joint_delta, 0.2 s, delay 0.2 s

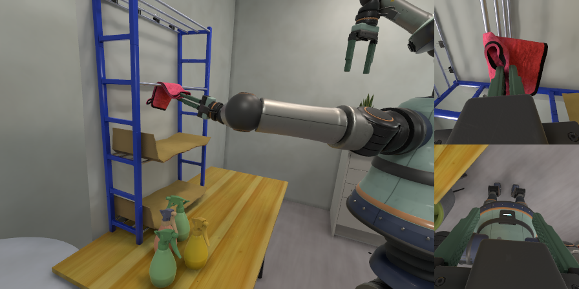R joints 157 -1 -103 56 -24 115 -115, 284 16 1425, 0 0 -100, 0 -100 0, 80. L joints 115 76 -122 101 -15 -72 15, 555 578 1289, 68 69 25, 18 18 -97, 7. Torso joints 421. Camera -319 743 1313, 91 -34 -22, -34 -94 6

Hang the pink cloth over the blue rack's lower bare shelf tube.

R500500500501500500500500 L435479488461461491577497
